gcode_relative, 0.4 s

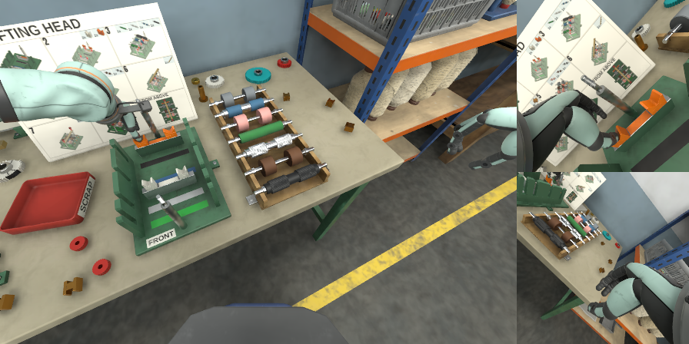R 414 -349 186, 0 0 -100, 91 42 0, 23, tips 13 22 105, 18 57 106, 3 57 105. L 579 311 76, -2 -1 -100, -90 -43 2, 18, tips 13 -19 104, 13 -61 105, 5 -37 62. Base. Head 0 42. Camera 196 -2 459, 56 0 -83, 0 -100 0

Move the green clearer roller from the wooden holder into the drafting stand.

T1 G91 G1 X-0.8 Y0.5 Z0.6 A0.0 B0.0 C0.0 S23.0
T2 G91 G1 X-1.3 Y-2.7 Z71.9 A0.0 B0.0 C0.0 S23.9
T2 M100 (thumb) -1.6 -0.3 0.1
